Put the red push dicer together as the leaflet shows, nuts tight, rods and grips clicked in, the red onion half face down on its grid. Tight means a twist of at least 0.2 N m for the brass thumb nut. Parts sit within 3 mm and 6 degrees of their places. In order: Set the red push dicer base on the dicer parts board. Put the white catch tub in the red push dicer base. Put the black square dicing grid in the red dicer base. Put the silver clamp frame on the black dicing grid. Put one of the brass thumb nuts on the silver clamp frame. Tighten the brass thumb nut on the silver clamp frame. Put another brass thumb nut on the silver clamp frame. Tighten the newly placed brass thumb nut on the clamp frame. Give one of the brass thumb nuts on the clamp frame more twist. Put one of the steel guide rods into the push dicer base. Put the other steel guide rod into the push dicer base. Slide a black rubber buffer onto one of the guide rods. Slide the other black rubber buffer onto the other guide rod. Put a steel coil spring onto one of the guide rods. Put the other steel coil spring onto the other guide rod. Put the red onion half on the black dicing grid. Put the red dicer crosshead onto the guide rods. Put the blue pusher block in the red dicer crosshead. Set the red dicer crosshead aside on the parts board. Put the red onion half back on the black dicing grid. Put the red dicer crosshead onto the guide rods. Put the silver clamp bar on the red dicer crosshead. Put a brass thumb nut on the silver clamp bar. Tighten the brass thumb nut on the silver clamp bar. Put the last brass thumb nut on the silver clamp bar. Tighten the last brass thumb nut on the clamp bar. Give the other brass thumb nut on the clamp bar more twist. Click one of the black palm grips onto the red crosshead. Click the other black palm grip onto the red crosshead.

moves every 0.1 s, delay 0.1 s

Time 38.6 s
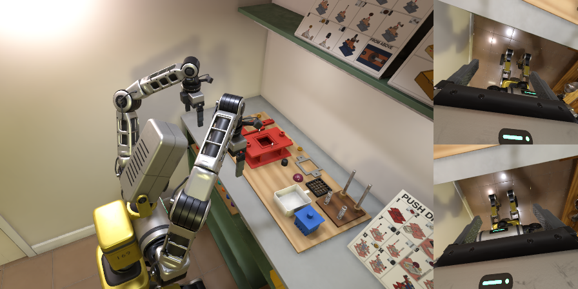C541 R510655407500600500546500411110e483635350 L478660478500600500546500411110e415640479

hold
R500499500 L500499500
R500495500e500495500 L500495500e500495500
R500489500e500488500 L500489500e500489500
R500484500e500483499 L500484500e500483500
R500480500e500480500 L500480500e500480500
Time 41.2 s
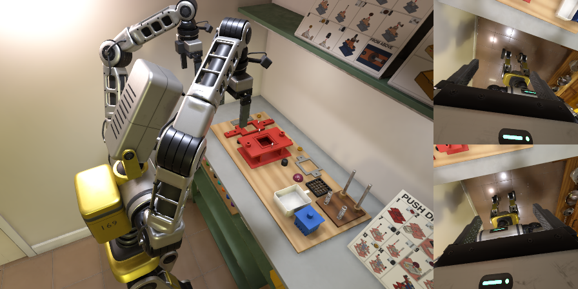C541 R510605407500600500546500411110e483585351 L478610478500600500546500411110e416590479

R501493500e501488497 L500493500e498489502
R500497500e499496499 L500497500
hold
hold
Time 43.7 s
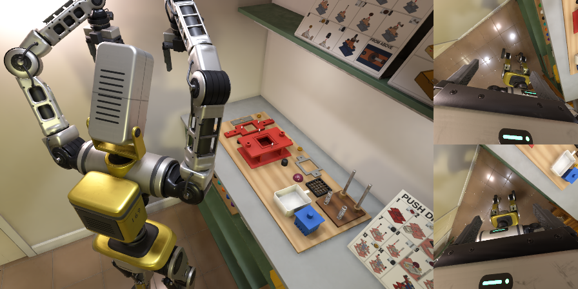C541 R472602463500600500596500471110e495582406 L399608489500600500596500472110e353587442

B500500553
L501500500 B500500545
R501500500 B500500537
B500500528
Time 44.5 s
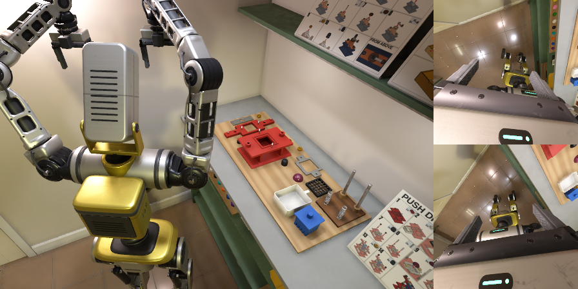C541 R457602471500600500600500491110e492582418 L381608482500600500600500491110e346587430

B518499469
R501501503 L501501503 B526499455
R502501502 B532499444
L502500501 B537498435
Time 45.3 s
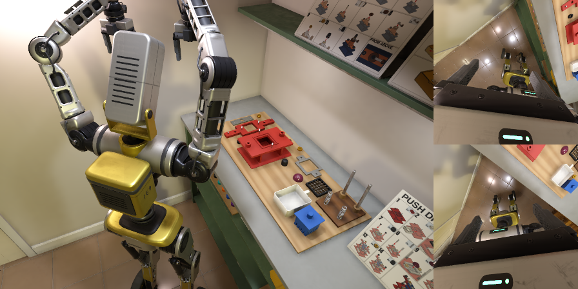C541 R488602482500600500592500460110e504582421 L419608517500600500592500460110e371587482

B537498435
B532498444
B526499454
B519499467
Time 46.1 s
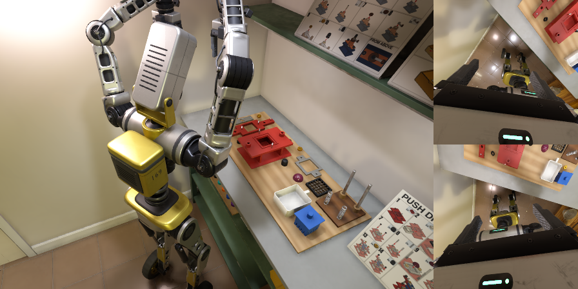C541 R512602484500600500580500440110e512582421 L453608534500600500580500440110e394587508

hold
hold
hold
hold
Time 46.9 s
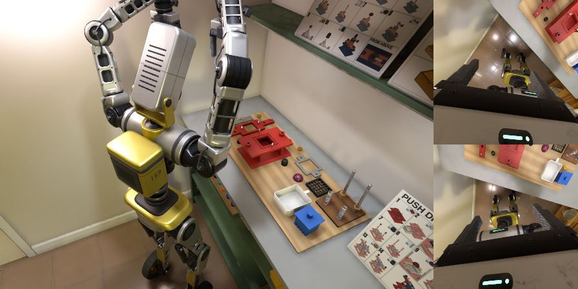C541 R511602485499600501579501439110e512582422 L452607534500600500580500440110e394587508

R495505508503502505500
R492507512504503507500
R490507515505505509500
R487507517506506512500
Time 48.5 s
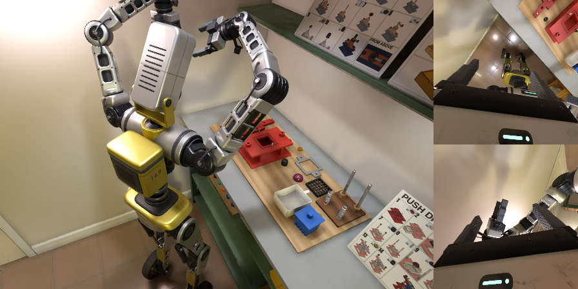C541 R482594516419533549465539415110e540596421 L452607534500600500580500440110e394587508

R510468515481519548500e524520495
R518471515478518550500e524521494
R527476514476517551500e523522494
R535483514475515552500
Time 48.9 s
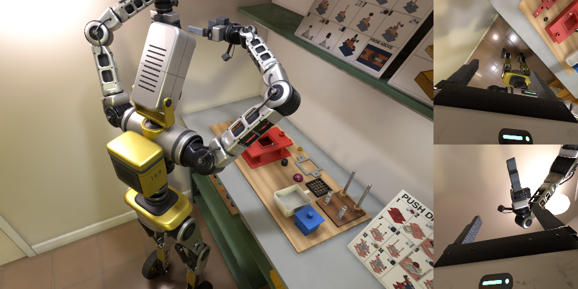C541 R489581522426493567437473428110e549604419 L452607534500600500580500440110e394587508

R541492513474514553500
R545502511472514554500
R548513508472513554500
R548523505473513553500e517526489
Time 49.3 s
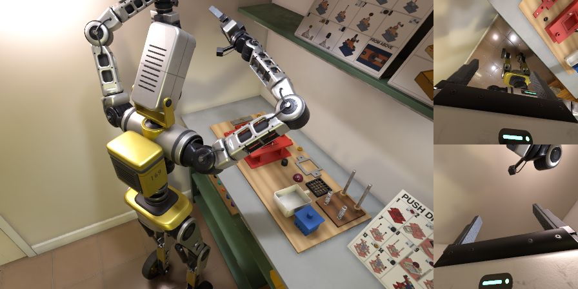C541 R508581527456476587476410463110e557614415 L452607534500600500580500440110e394587508

R548533501473513552500e514523487
R545540496474514551500e512522486
R540550491474514549500e510522486
R536556486475515546500e509523486
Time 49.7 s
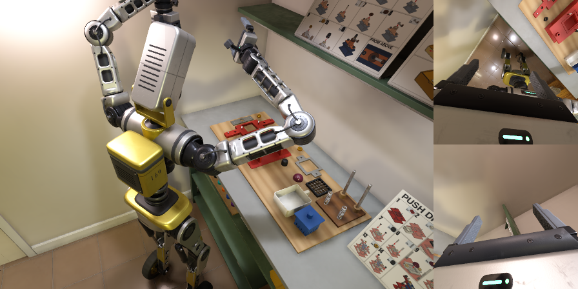C541 R527599525489493599546411499110e563624409 L452607534500600500580500440110e394587508

R531559480475517544500e507520485
R525561474476519541500e505517485
R520561468477520537500e504517485
R516560464478520534500e503517485
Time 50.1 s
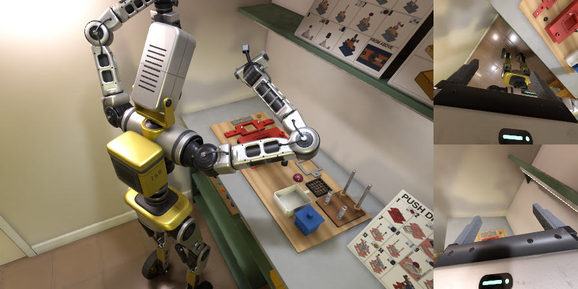C541 R539625514510528595590456504110e566633402 L452607534500600500580500440110e394587508

R512558461478521530500e502515487
R509554458479522526500e501513487
R506549456480522523500e501512485
R505543455481521519500e500511487
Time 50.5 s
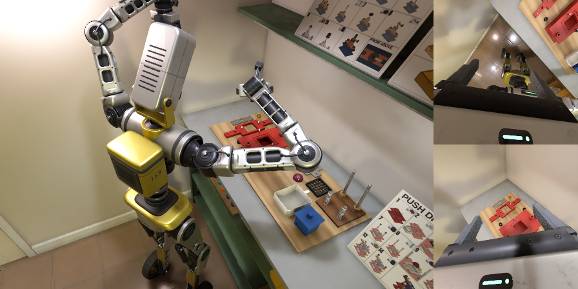C541 R542649496519561577598494480110e566639395 L452607534500600500580500440110e394587508

R503539455482520516500e499509488
R502534456484519513500e499510487
R501528459485518510500e499507490
R500524462486516508500e499506491
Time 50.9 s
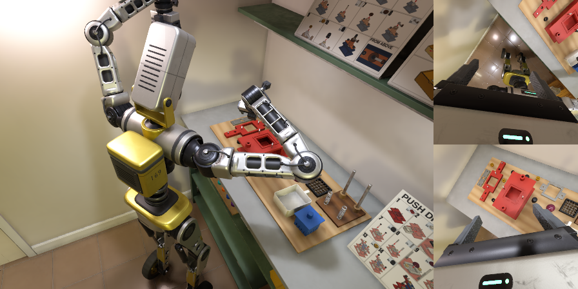C541 R543664477524581553588505453110e565644389 L452607534500600500580500440110e394587508

R500519466488514506500e498505494
R500515470490513504500e499505494
R500512474491511503500
R500509480493508502500
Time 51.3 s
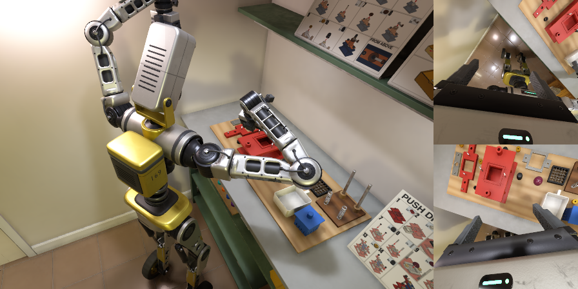C541 R543671463526590535577503436110e565646386 L452607534500600500580500440110e394587508

R500506485495506501500
R500504490497504501500
R500502495
R500501499499500500500
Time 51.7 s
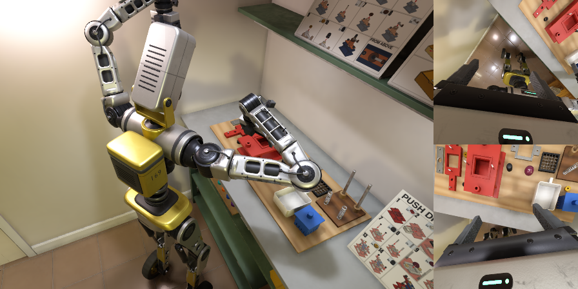C541 R543673458527592529573501431110e564646384 L452607534500600500580500440110e394587508

hold
hold
hold
R504507510499499501460
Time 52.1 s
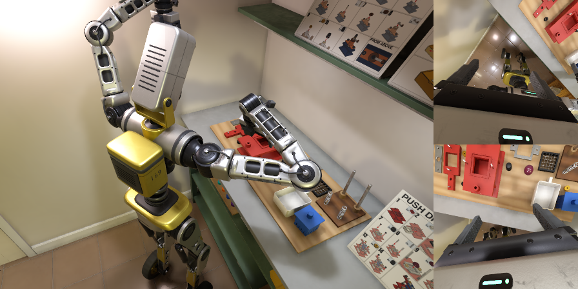C541 R543673458527592528573500431110e564646385 L452607534500600500580500440110e394587508

R508515521498497502460
R512524532496495504460
R515529540494493505468
R517533545493491506500
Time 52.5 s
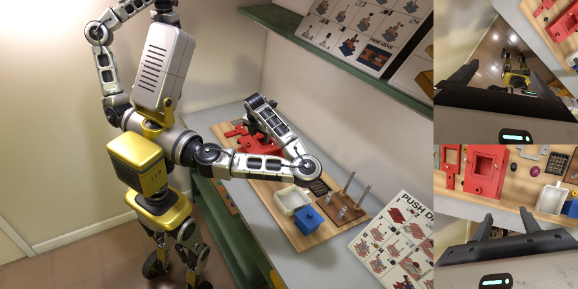C541 R548682471520595524577500437038e567648395 L452607534500600500580500440110e394587508

R517534547492490506500
R518535547491489506500
R518536547491489506500
R518536547491489505500
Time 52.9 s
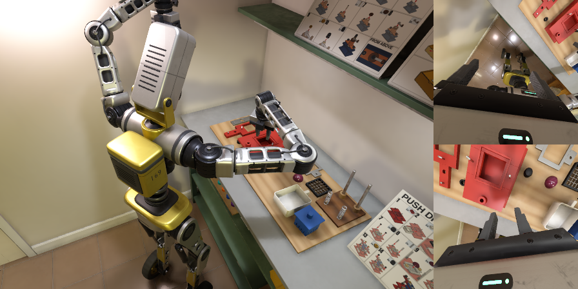C541 R556697491507599513586500449038e569654415 L452607534500600500580500440110e394587508

R518535546491490505500
R516533542493491504500
R514529536495493502500
R511524526497496501500
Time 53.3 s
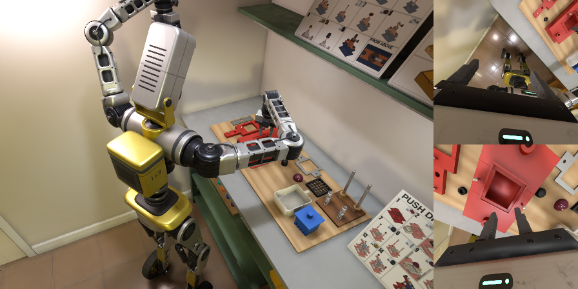C541 R563711509500600501592501461038e564659436 L452607534500600500580500440110e394587508

R507518517499498500500e492503519
R504510508
hold
R500500500500500500500
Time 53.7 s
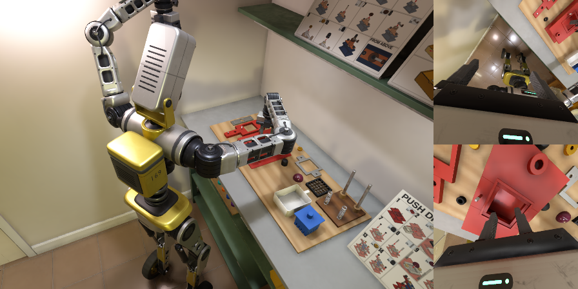C541 R565717513500600500593500463038e562660441 L452607534500600500580500440110e394587508

hold
hold
R500506501
R500513501
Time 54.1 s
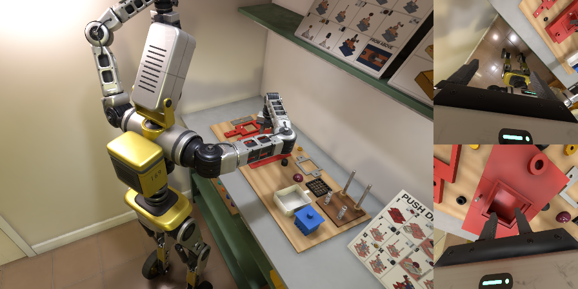C541 R565717514500600500593500463038e562660441 L452607534500600500580500440110e394587508

R500517500
R500517500
R500515500
R500513500
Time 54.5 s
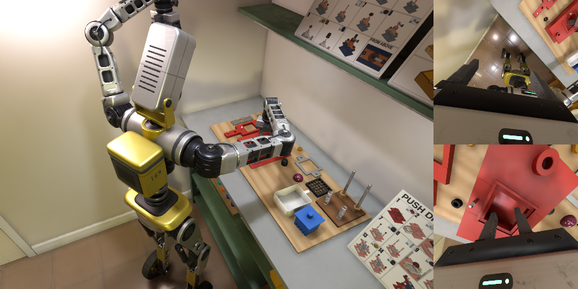C541 R564725514500600500593500463038e561664442 L452607534500600500580500440110e394587508

R500510500
R500507500
hold
hold
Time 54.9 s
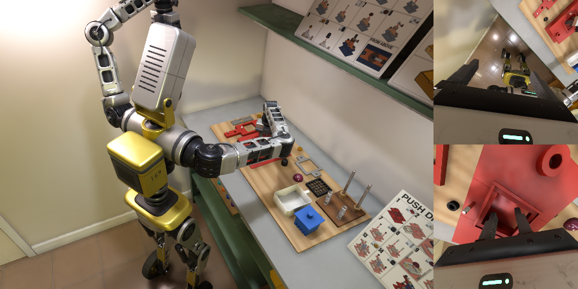C541 R565728514500600500593500463038e561665442 L452607534500600500580500440110e394587508

hold
R500500500500500500540
R500500500500500500540
R500500500500500500533
hold
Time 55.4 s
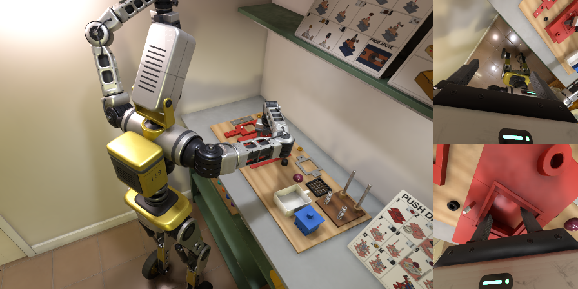C541 R564728514500600500593500463061e561665442 L452607534500600500580500440110e394587508

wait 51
R500492500
R500485500
R496475499
R490467499
R479472499
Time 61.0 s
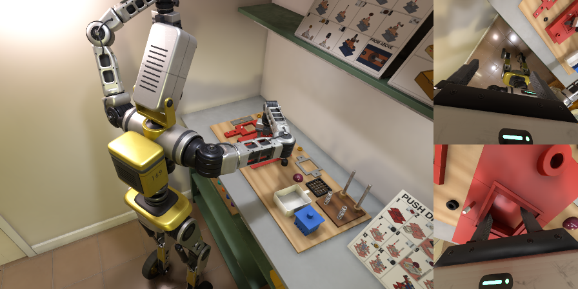C541 R564724513500600499593500462061e562663441 L453608534500600500580500440110e395587508

R473485496
R475495496
R483497497
R491496499
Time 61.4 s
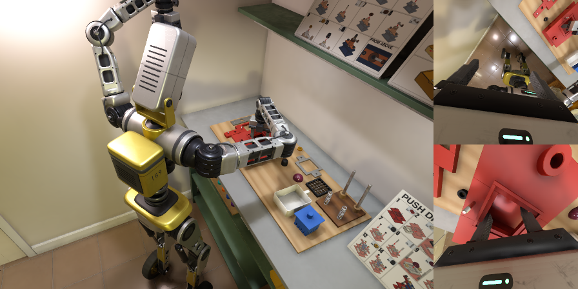C541 R554722511500600499593500462061e562664440 L452607534500600500580500440110e394587508

hold
R499491500
hold
hold
hold
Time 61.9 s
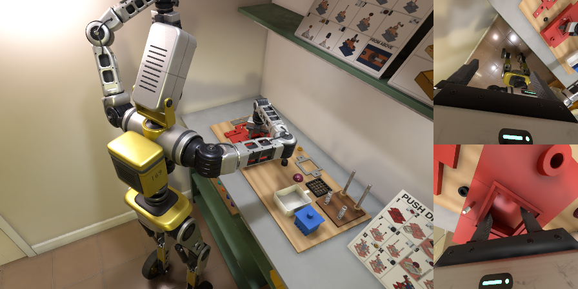C541 R553723511500600499593500463061e562664440 L452607534500600500580500440110e394587508

hold
R499495500e501494499
R499498500
R499499499
R499498500
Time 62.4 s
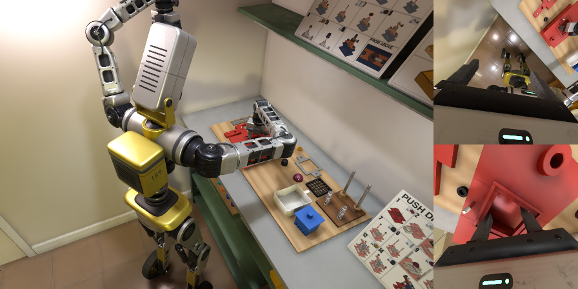C541 R553725511500600500593500463061e562664440 L452607534500600500580500440110e394587508

R499498500500500500500
R499497500
R499497500
R499497500
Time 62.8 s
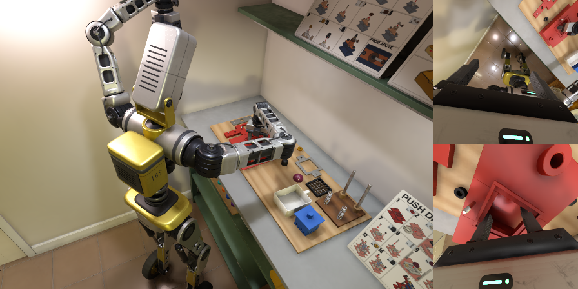C541 R553728511500600499593500463061e562665440 L452607534500600500580500440110e394587508

R499498500
R499499500
R499500500
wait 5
R499500500500500500490
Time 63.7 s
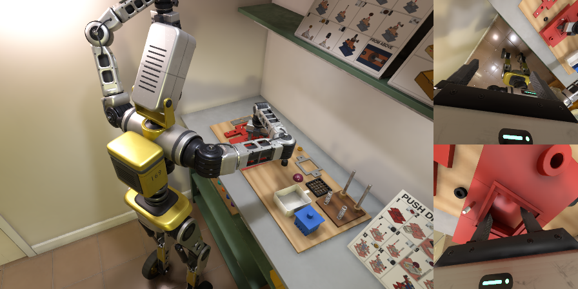C541 R553728511500600500593500463061e562666440 L452607534500600500580500440110e394587508

R499500500500500500490
R499502498499500500491
R500503498
hold
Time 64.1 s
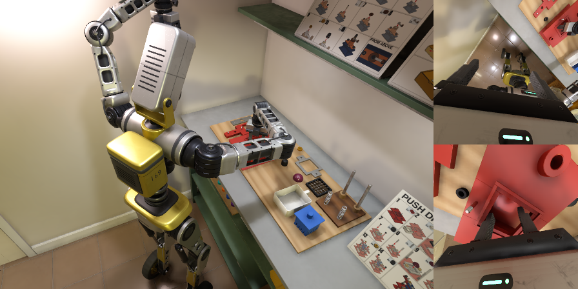C541 R553727511500600500593501463042e562665440 L452607534500600500580500440110e394587508

hold
hold
hold
hold
R500488500
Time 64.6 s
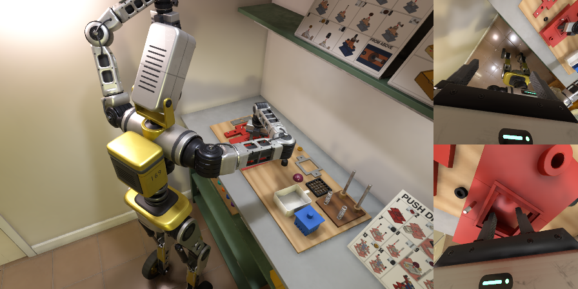C541 R553728511500600500593500463042e562666440 L452607534500600500580500440110e394587508

R500475500
R500464500
R500462499499501500500
R503468495499503500500
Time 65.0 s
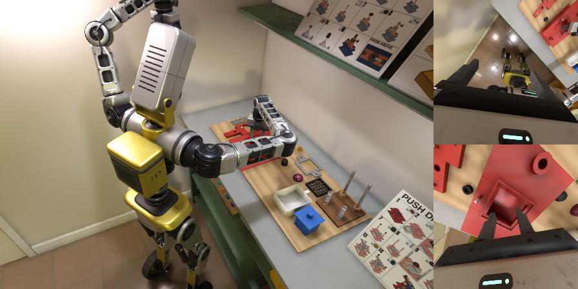C541 R553714511500600500593500462042e563660440 L452607534500600500580500440110e394587508

R508478488499504500500
R515490477498506501500
R521499467497509502500e510496471
R527507458496512502500
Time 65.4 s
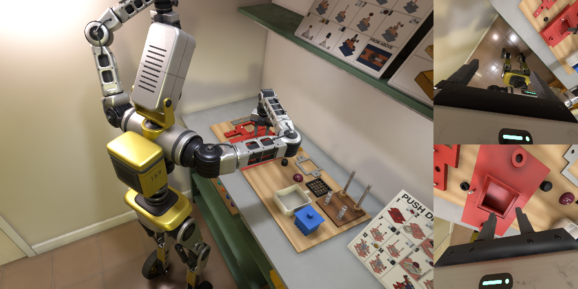C541 R558709502498600497589500454042e566657432 L452607534500600500580500440110e394587508

R531510453496514502500
R531512451495516503500
R531512451495517504500
R531512451496517504500
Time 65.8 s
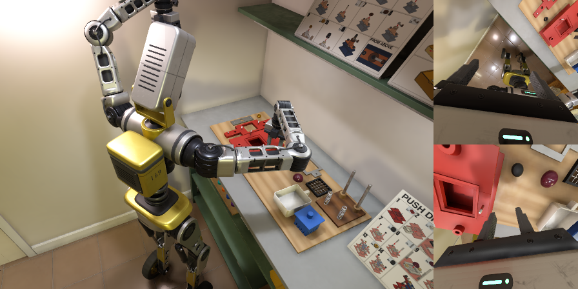C541 R572713481493599492575500434042e569659414 L452607534500600500580500440110e394587508

R531511451496517504500
R531511451496517504500
R531512452496516504500e497496470
R531511452497515504500e496498473
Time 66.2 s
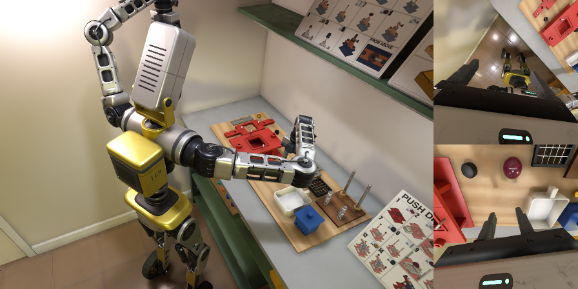C541 R585719460484598489557500418042e568659399 L452607534500600500580500440110e394587508

R531510453497514504500e496499478
R527511458497511503500
R523511465498508502500
R516513475499505501500
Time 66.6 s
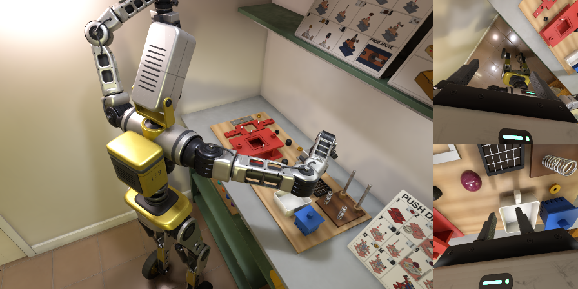C541 R597723442477597489542500409042e566659391 L452607534500600500580500440110e394587508

R510512485500503500500
R505508494
hold
R500500500
